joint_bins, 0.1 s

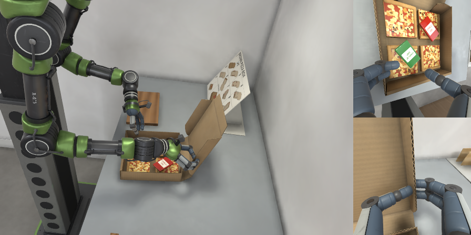R joints -12 -16 100 58 -28 37, 554 -113 952, 92 -9 -38, -6 -99 8, 0, tips 0 -7 127, 12 9 130, -12 8 129. L joints -6 -35 118 67 -70 71, 292 53 914, 31 -39 -86, -6 -92 40, 56, tips 0 32 130, 12 -31 131, -12 -50 136. Torso joints 746. Base. Camera 442 -905 1828, 1 77 -64, 99 7 9

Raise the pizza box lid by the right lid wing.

128 128 128 128 128 128 0 128 128 128 128 128 128 128 128 128 121 139 133 113 121 132 97 128 128 128 128 128 128 128 132 127 128 128 128 128
